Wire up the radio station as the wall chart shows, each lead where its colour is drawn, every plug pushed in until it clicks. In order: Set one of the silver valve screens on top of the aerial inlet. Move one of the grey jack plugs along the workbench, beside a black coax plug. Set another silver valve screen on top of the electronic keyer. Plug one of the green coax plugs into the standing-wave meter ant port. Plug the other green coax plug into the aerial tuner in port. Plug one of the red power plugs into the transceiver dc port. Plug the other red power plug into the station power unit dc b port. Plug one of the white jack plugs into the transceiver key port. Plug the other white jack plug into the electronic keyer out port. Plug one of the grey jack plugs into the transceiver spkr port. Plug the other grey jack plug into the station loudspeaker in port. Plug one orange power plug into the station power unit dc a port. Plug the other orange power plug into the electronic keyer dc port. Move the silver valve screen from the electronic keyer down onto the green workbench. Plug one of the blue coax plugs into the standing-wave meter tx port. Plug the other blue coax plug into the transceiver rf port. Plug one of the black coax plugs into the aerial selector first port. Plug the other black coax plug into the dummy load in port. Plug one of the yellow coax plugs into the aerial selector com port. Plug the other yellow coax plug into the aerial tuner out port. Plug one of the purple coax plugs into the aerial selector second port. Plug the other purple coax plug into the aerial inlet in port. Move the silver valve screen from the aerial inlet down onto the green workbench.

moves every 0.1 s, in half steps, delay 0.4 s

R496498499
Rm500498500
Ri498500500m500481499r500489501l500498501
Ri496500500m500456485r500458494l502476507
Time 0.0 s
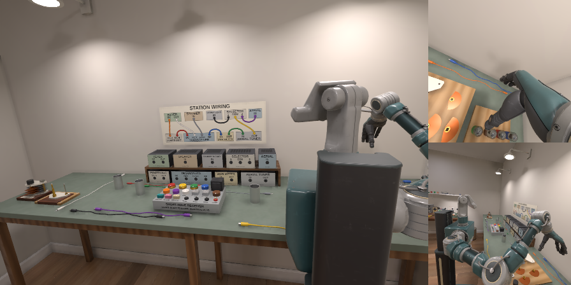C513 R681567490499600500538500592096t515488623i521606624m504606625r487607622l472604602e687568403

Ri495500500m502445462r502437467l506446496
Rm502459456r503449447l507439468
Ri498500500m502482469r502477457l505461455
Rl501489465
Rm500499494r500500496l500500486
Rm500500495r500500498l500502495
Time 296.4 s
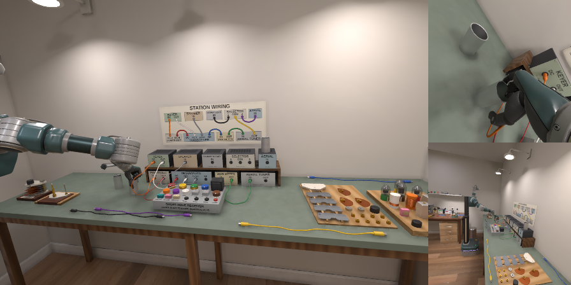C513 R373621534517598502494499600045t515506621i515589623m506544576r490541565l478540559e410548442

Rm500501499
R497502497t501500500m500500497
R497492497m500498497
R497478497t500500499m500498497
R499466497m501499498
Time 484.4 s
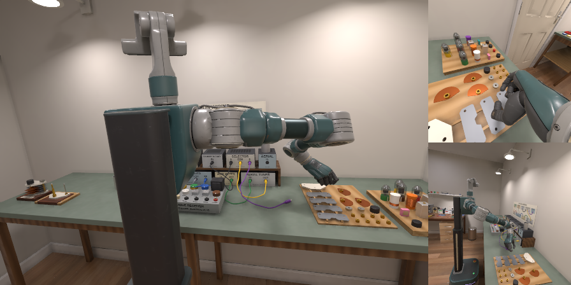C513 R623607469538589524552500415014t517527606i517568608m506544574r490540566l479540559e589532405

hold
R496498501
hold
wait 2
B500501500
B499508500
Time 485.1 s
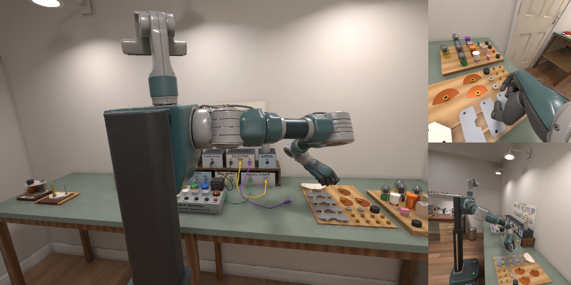C513 R623607469539589524552500415014t517527606i517568608m506544574r490540566l479540559e589532405

R496498499 B499521500
B498536500
B497549500
B496558500
B496563500
B496563500
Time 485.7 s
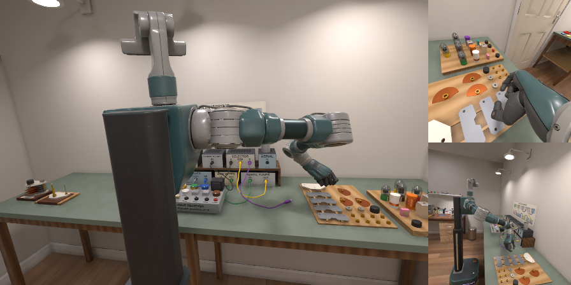C513 R621608469538589524552500415014t517527606i517568608m506544574r490540566l479540559e586532405

B496559500
B496551500
B497540500
B498526500
hold
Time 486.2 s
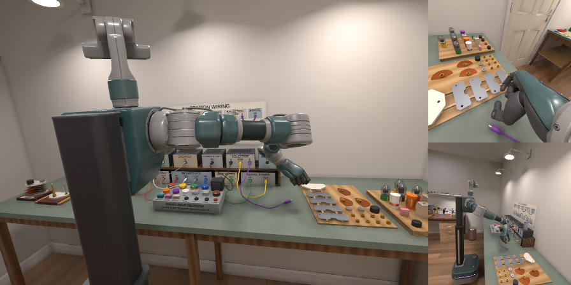C513 R591607473539589524552500415014t517527606i517568608m506544574r490540566l479540559e558532409

hold
hold
R502520494 B500502500
R500538494
R501552492
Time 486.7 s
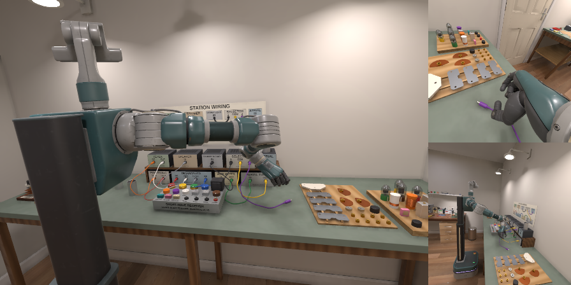C513 R573607475539589524552500415014t517527606i517568608m506544574r490540566l479540559e539532411

R505554491500502500500
R510550489
R507536492
R501518496
hold
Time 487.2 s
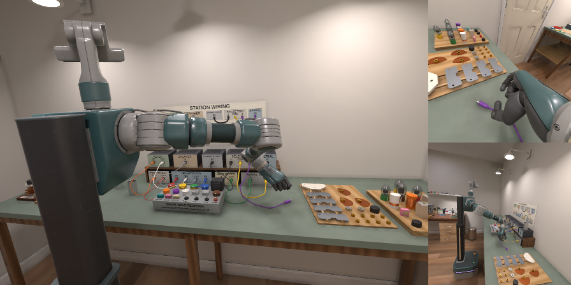C513 R574614475539589524552500415014t517527606i517568608m506544574r490540566l479540559e539534412

hold
hold
hold
hold
R499496497
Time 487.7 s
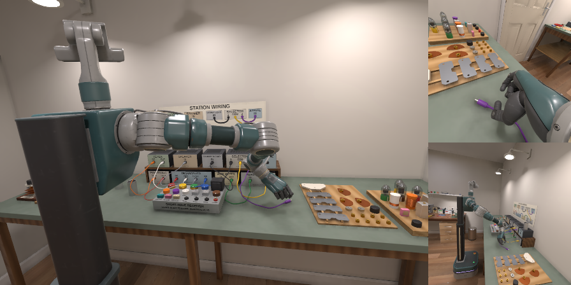C513 R576623473539589523551500414014t517527606i517568608m506544574r490540566l479540559e537538414

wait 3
R505512510500504500500
R512528521501508498500
R514542526501510498500
R513544524501508498500
R511540517500506500500
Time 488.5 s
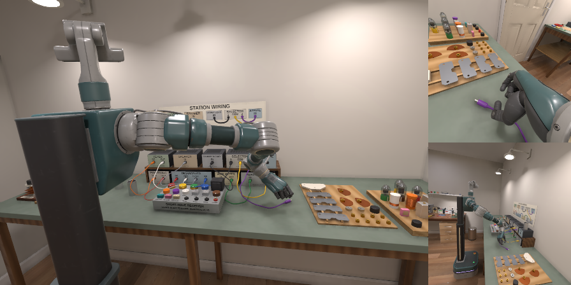C513 R576622473539589523551500414014t517527606i517568608m506544574r490540566l479540559e537538414

R507534509
R505526504
R502520501
R500510500
hold
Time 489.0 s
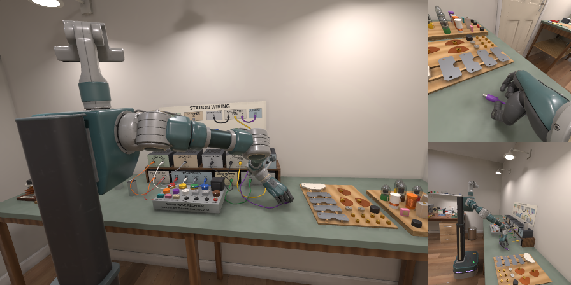C513 R580633479541589520545500411014t517527606i517568608m506544574r490540566l479540559e531546426

hold
hold
hold
hold
R496500499
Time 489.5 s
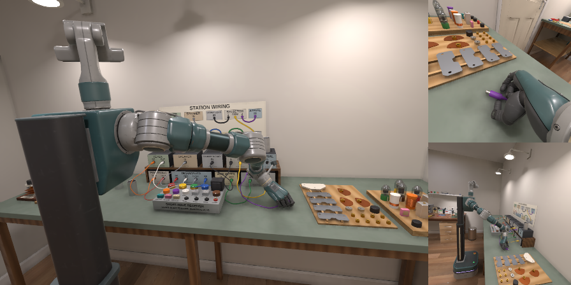C513 R581637480541589520545500411014t517527606i517568608m506544574r490540566l479540559e530548428

R496502499
hold
R499500497
R499502497t500505500i500495500
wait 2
Ri501495500
hold
Rt500501501i501495501
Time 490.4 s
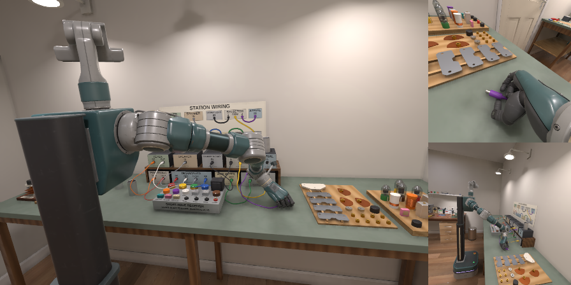C513 R581638480541589520545500411013t517528606i517567608m506544574r490540566l479540559e530549428

Rt500502501i500495500
Rt500502499i500496498
Rt501513493i502488492m500500497r500500498l500500498
R496500499t503522486i505480485r500500497
Rt503523485i505479484m500500497l501500497
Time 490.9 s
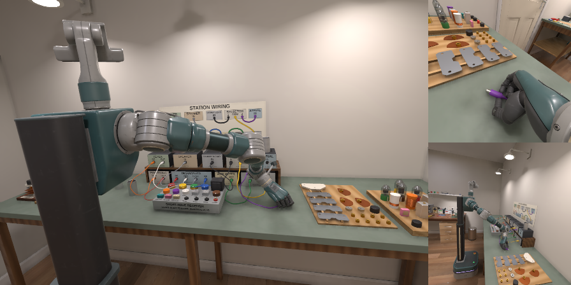C513 R581638480541589520545500411005t518532606i519560608m506544574r490540566l479540559e530549428

Rt503524485i505477484m500500497r500500497
Rt502521489i504480488m500500497r500500497l501501498
Rt501516492i503483491m500500497l500500498
Rt501512494i502487493m500500497r500500497l500500498
Rt501510495i502488494m500500497l500500498
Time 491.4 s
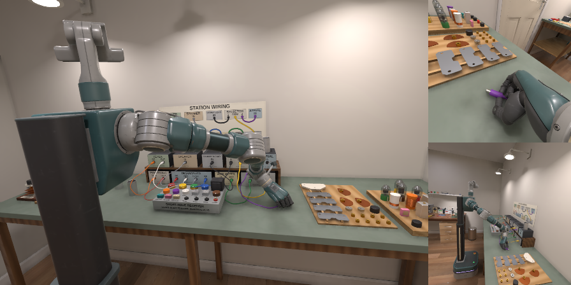C513 R581638480541589520545500411001t518534604i519558606m506544571r490540563l479540557e530549428

Rm500500497r500501497l500501498
Rt502512493i498487492m500500497l500501498
Rr500501498l500501498
Rt503515492i499485490m500501498r500501499
Rt503518490i496483489l500501499
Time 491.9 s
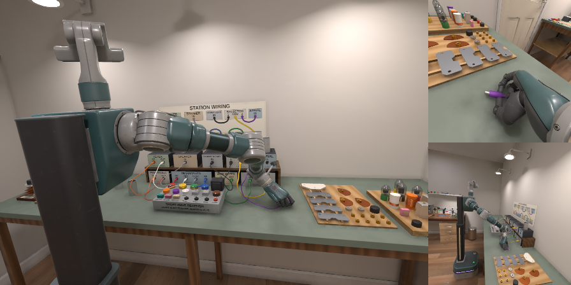C513 R581638480541589520545500411001t517535606i523558608m506544566r490540559l479540554e530549428

Rt504521487i498481487m500501499r500501499
Rt504523485i503477484r500501499
Rt504525483i505476482r500502499
Rt503522487i504479486
Rt503521488i504480487
